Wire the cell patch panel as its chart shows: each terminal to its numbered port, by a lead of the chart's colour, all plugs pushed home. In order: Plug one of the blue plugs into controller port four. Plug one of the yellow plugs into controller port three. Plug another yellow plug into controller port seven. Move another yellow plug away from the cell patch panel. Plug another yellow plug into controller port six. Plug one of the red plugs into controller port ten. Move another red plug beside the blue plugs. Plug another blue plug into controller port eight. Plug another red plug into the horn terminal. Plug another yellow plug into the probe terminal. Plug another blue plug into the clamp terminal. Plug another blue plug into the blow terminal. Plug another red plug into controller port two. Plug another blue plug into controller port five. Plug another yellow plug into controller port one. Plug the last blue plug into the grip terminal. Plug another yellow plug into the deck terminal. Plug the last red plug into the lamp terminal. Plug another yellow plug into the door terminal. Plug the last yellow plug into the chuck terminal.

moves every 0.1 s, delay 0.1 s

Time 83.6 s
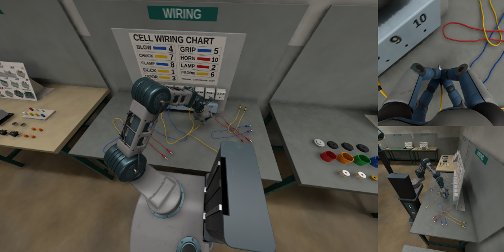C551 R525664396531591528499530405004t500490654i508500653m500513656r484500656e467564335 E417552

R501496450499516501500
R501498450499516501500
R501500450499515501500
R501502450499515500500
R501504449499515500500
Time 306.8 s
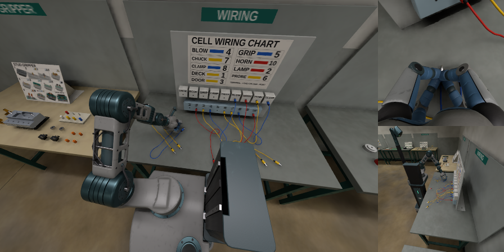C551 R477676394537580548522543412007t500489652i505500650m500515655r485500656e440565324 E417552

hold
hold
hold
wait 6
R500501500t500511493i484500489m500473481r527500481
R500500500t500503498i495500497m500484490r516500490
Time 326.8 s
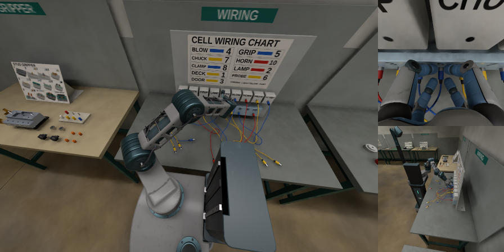C551 R550658414507578562563545437029t500476657i523500657m500524658r475500658e496576336 E417552

R494483484493492495500t500499500i501500500
R489483482487485491500t500502500
R483483480482479488500t500506500i494500500m500494500r507500500e479488498
R479484481480475487500t500512500i489500500r506500500e478492501
R478487483480472488500t500505500i495500500m500494500r506500500
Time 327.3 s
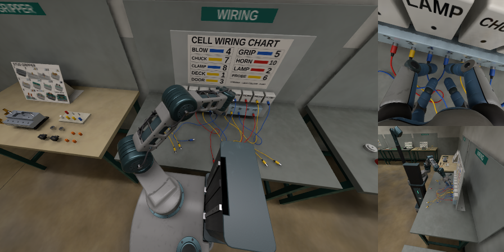C551 R544650404506588547582523447025t500477658i523500658m500522658r477500658e489570333 E417552

R477490484481469489500t500506500i494500500m500494500r506500500
R475491485482467490500t500503499i495500498m500494498r506500498
R473492485484466492500t500511495i484500492m500484492r516500492
R473493485485465493500t500505498i493500497m500493497r508500497
R473495486487463494500t500508496i487500493m500487493r513500493
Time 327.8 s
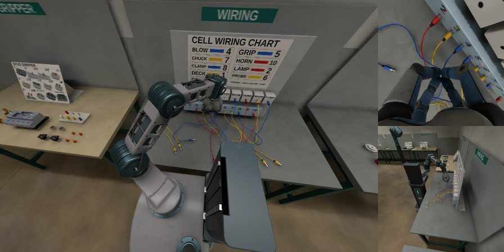C551 R531645395504598521600497498003t500488655i511500655m500511655r489500655e479567333 E417552

R472496486488462495500t500499500i499500500m500499500r501500500
R472498486490462497500t500497502i504500502m500504502r496500502
R472498487492462498500
R472499487494461498500
R471500487495461498500i501500501
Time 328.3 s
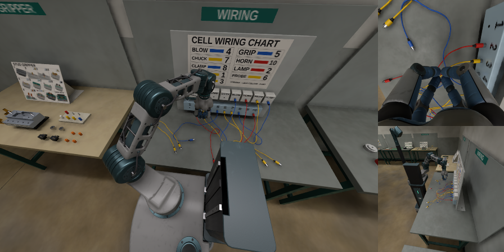C551 R517643388502600506578494563009t500486657i514500657m500514657r486500657e469564332 E417552

R472501487496462498500
R472502488497462498500e482497486
R472503488497462498500
R472504488496462498500
R473505489495462498500
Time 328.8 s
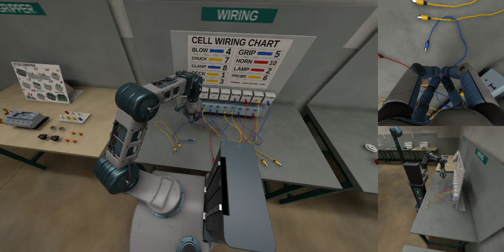C551 R502645381503600502519497598010t500486658i515500658m500514657r485500657e459562325 E417552

R473506489495461498500
R472508489493461498500
R472509490491462498500
R473511492489463499500
R473514491488463500500
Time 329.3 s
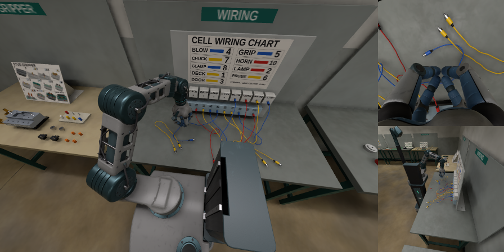C551 R488649375507600494452509587010t500486658i515500658m500514657r485500657e451560320 E417552

R474518491486464501500
R475522492484465502500
R480525495484470502500
R485526496487476502500
R491523498491485502500e496515517
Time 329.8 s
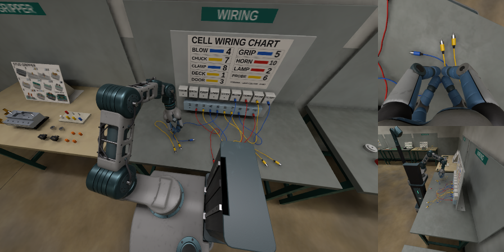C551 R476659371513596475412523541010t500486658i515500658m500514657r485500657e444564328 E417552

R496519499494492502500
R499511499497496501500
R500504500
hold
hold
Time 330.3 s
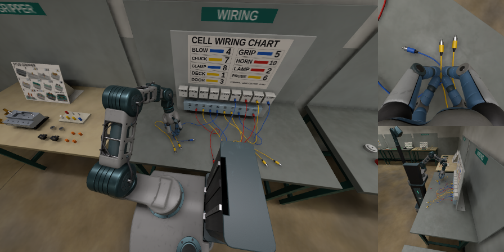C551 R475666370515594469407524528010t500486658i515500658m500514657r485500657e443568334 E417552

hold
R503498493496501498500
R507496484492501495500
R512501476488501493500
R514507471485501492500t500494500i506500500m500506500r494500500
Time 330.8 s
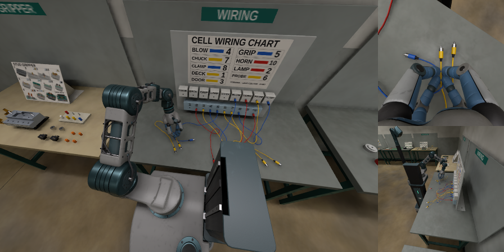C551 R477665366518591463408530527010t500486658i515500658m500514657r485500657e442568335 E417552

R513516473485501493500t500492500i508500500m500508500r492500500
R510521479488501494500t500495500i505500500m500505500r495500500
R505520488t500495500i505500500m500506500r495500500
R502515495t500501500i499500500m500499500r501500500
R500512499
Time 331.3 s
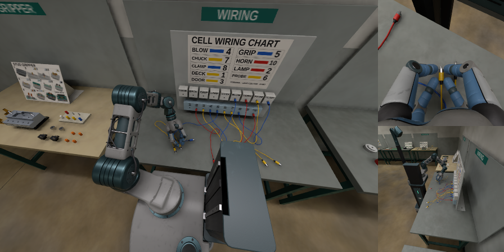C551 R482673355525580446412542522026t500478658i522500658m500522657r478500657e443575345 E417552

R500509500i498500500m500498500
R500505500
R500502500500500500500
hold
Rt500505500i495500500m500501500r499500500
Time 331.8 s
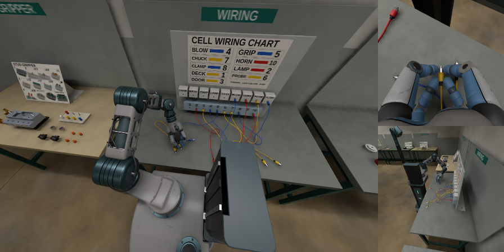C551 R482676355526580446412543522021t500480658i520500658m500520657r480500657e443577346 E417552

hold
Rt500505500i495500500
Rt500502499i497500498m500497499r503500499
Rt500508495i487500492m500486493r514500493
Rt500515490i477500484m500474485r525500485
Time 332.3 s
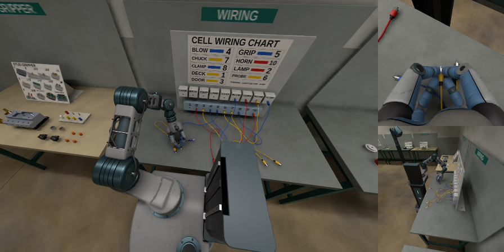C551 R482676355525580446412542522014t500486657i514500656m500520657r481500657e443577346 E417552

Rt500518488i472500480m500468479r532500479
R500500500
Ri477500483m500472481r527500482
hold
hold
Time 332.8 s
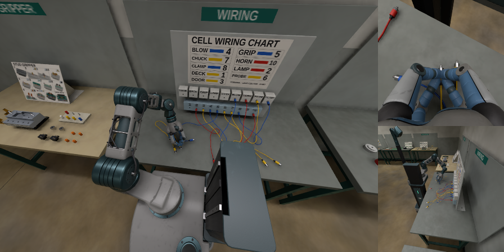C551 R482676355525580446412542522005t500490654i508500653m500515655r485500655e443577346 E417552

hold
Rr528500481
hold
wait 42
R500496500
R500491500
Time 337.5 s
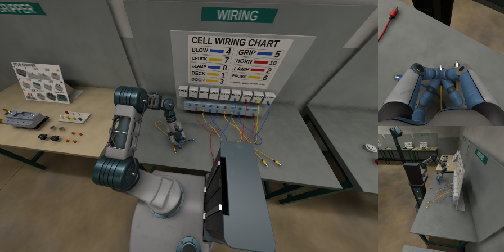C551 R482676355525580446412542522005t500490654i508500653m500515655r485500655e443577346 E417552

R500483500
R500477500502501499500
R501471502507506498500e497484479
R501468503513512496500
R503470505519519495500
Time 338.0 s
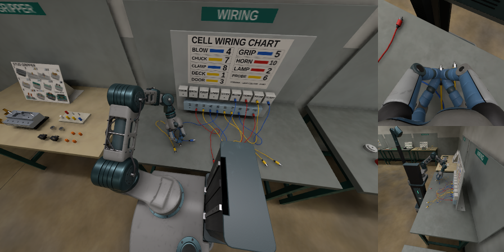C551 R482665355524583451414542530005t500490654i508500653m500515655r485500655e443571341 E417552

R503475508522524495500
R504479510523527495500
R505482512522530496500
R505485513521532498500
R506487514519534499500
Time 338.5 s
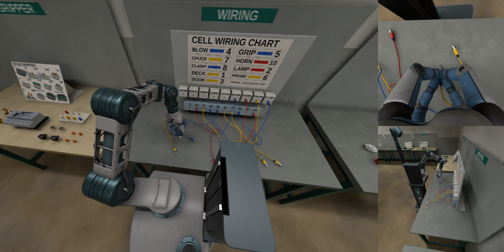C551 R484653361515596476444528578005t500490654i508500653m500515655r485500655e444562322 E417552

R506489515517536500500
R506491516515538501500
R505493517512539501500
R506494518510539502500
R506496519508539502500
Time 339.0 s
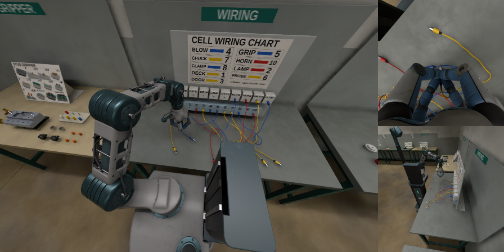C551 R486648370507600495506504600005t500490654i508500653m500515655r485500655e448559314 E417552

R506497519507539502500
R505498519506539502500
R505498519505539501500e506506510
R506499519505540501500e506507510
R506501520506540501500
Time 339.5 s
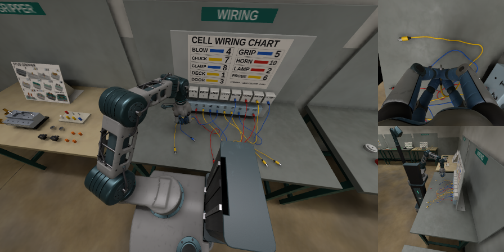C551 R489647380504600502569496572005t500490654i508500653m500515655r485500655e451561318 E417552

R506502520507539501500
R505502521509539502500
R505503520511539503500
R506504520513538503500
R506506521515536505500
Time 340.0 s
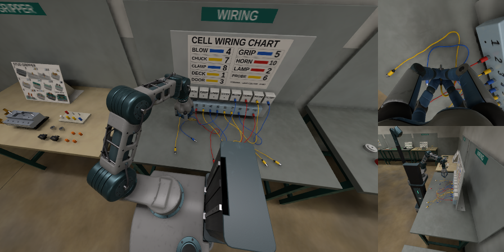C551 R492648391506599513599493508005t500490654i508500653m500515655r485500655e454562323 E417552

R505506521517535506500
R505508520519533508500
R505509521520531509500
R505512521521529511500e507507493
R505514521522526511500
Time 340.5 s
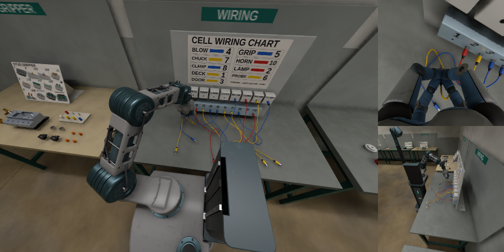C551 R495652403509592539586513450005t500490654i508500653m500515655r485500655e456563321 E417552

R504515520520521511500
R504515519517516510500e510507507
R503515516512511507500e508506510
R502512512508506504500
R501507506504503502500
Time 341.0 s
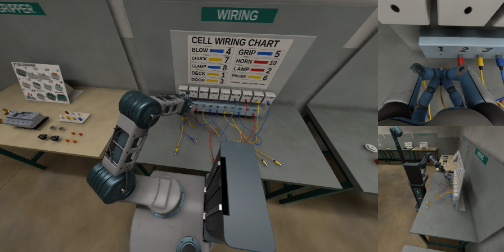C551 R497660413510579561563542435005t500490654i508500653m500515655r485500655e460567322 E417552

hold
hold
hold
hold
hold
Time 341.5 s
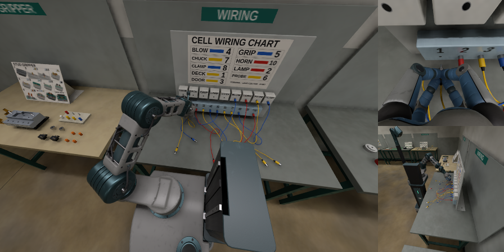C551 R497661414510578562561544435005t500490654i508500653m500515655r485500655e461568324 E417552

R500500506500499500500
R501501511500498500500
R502501512
R502500508
R501499506
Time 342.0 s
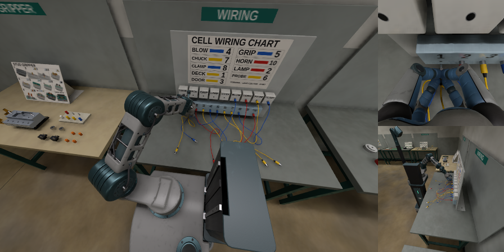C551 R498661418509578562562544436005t500490654i508500653m500515655r485500655e462570326 E417552

R501500505
R501498506
R500496506
R500496506
R501496507
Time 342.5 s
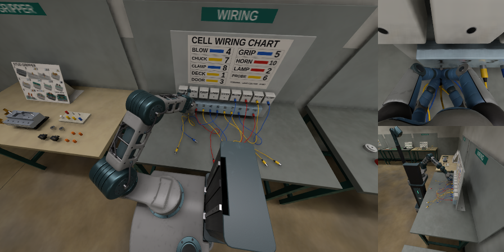C551 R498660421509578562562544435005t500490654i508500653m500515655r485500655e462570329 E417552

R501497508
R501498509
R501498509
hold
hold
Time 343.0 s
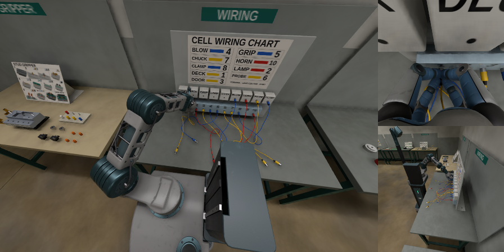C551 R498660422509579561562544435005t500490654i508500653m500515655r485500655e462571330 E417552

hold
hold
hold
hold
hold
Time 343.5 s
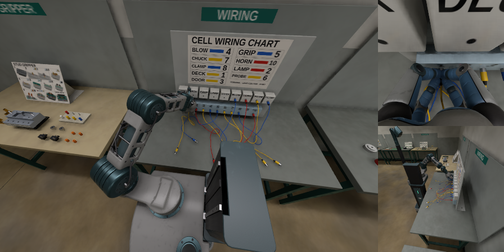C551 R498660422509579561562544435005t500490654i508500653m500515655r485500655e462571330 E417552

hold
hold
hold
hold
hold
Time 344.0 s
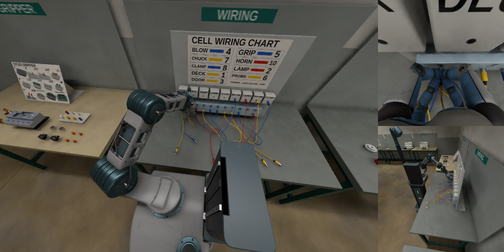C551 R498660422509579561562544435005t500490654i508500653m500515655r485500655e462571330 E417552

hold
hold
hold
hold
hold
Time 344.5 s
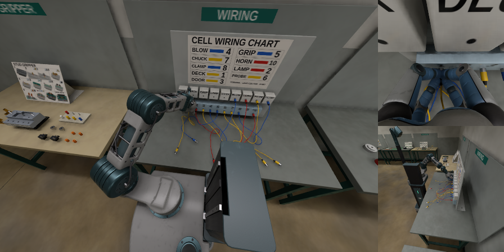C551 R498660422509579561562544435005t500490654i508500653m500515655r485500655e462571330 E417552

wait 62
R500499502
R500499499501500500500m500472481r528500481
R500500499500500500500t500509494i485500490m500479487r521500487
Rt500498500i500500499m500493497r507500497
Rt500490503i511500504m500504502r496500502
R500499498t500487504i515500505m500509503r491500503
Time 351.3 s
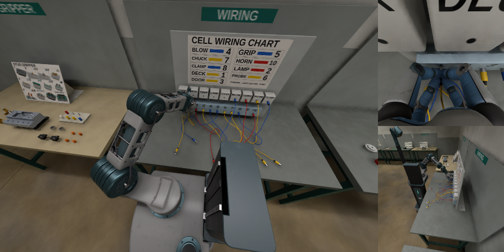C551 R498660422509578561562544435008t500488654i510500653m500515655r485500655e462571330 E417552

R499494494m500510503r490500503
R498488490500499499500t500493501i508500502m500510502r490500502
R498484487497496497500m500504500r496500500
R498484485493492495500t500499500m500500499r500500499
R497483483487485490500
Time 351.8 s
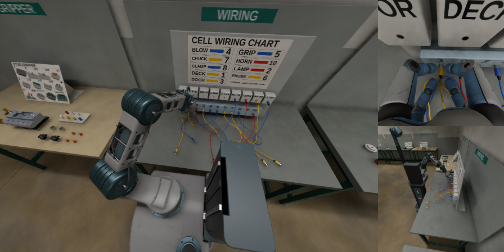C551 R498655418509580560566540436032t500475657i524500658m500526658r474500658e461568326 E417552

R497482481483478487500t500505500i495500500m500494500r506500500
R497483481481473486500t500510500m500489500r511500500
R497486483480470486500t500505500i494500500m500493500r507500500
R497489485481468487500t500505500i494500500m500495500r505500500
R497490486482466489500t500503499i496500498m500497498r503500498
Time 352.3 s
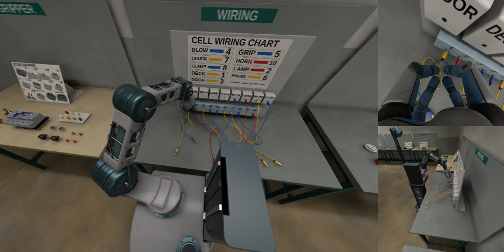C551 R496647408508593537594506466015t500482657i519500658m500517657r483500657e457563325 E417552

R498491487483465491500t500510496i486500493m500486493r514500493
R498492487485464492500t500504498i493500497m500493497r507500497
R497494488486463494500t500509495i485500492m500486492r514500492e499505507
R497494488488462495500t500497501i504500502m500504502r496500502
R498495488490462496500t500504498i494500497m500494497r506500497
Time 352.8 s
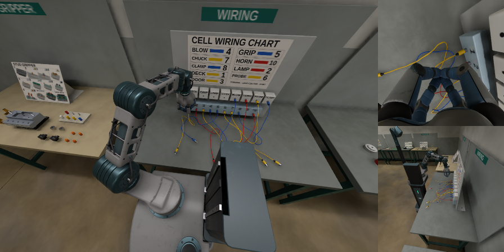C551 R495643400505599515595490530003t500489655i511500655m500511655r490500654e456563329 E417552

R498496488492462497500t500510495i485500491m500485491r515500491
R498497489493462497500t500515492i478500486m500478486r522500486
R497498489494461497500t500512493i481500488m500480488r519500488
R497498489495461498500t500511494i483500489m500483489r517500489
R498498489496461498500t500509495i485500491m500484491r516500491
